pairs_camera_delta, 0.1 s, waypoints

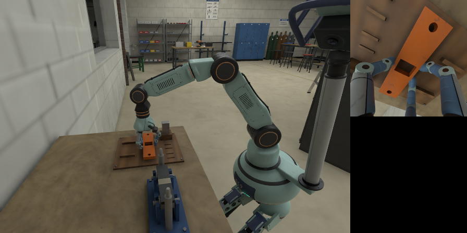R -135 132 878, 5 91 42, -98 11 -13, 50, tips 0 -39 146, 19 23 143, -20 23 143. Base. Camera 516, 0 -91 -41

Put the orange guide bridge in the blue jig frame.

position x=+0 y=-36 z=-16 rotation rx=+0.4 ry=-0.1 rz=+0.6 grip=-16 thumb thumb_x=+0 thumb_y=+28 thumb_z=-9 index index_x=-10 index_y=-22 index_z=-8 middle middle_x=+10 middle_y=-20 middle_z=-6 | base forward=+0 left=+0 turn_left=+0.0
